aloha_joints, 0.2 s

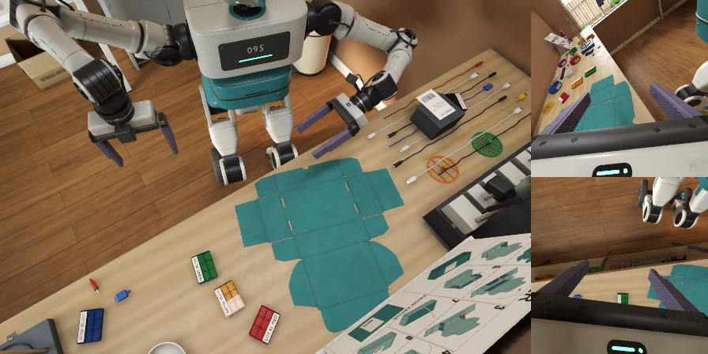R joints -12 127 30 105 -51 93 -150, 374 -344 251, 0 0 -100, 0 100 0, 128. L joints 20 66 -19 130 -69 53 -65, 376 102 137, 18 -88 -44, -93 -1 -36, 128. Torso joints 229. Base. Camera 840 -159 929, -43 12 -90, 27 96 0
[0.346, 1.151, -0.335, 2.263, -1.203, 0.924, -1.126, 1.00, -0.208, 2.223, 0.528, 1.836, -0.890, 1.621, -2.613, 1.00, 0.229, 0.000, 0.000, 0.000]

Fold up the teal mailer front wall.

[0.345, 1.157, -0.335, 2.264, -1.214, 0.935, -1.138, 1.00, -0.208, 2.224, 0.529, 1.835, -0.889, 1.622, -2.613, 1.00, 0.228, 0.000, 0.000, 0.000]
